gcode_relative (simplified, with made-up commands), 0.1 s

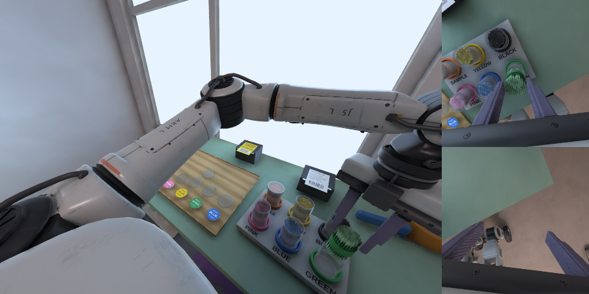R 330 -400 273, 0 0 -100, -42 -91 0, 128. L 452 5 181, 0 0 -100, -23 -97 0, 45. Base. Camera 131 66 502, 58 63 -52, 73 -68 0

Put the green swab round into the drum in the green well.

T2 G91 G1 X0.3 Y0.2 Z-13.0 A0.0 B0.0 C0.0 S41.3
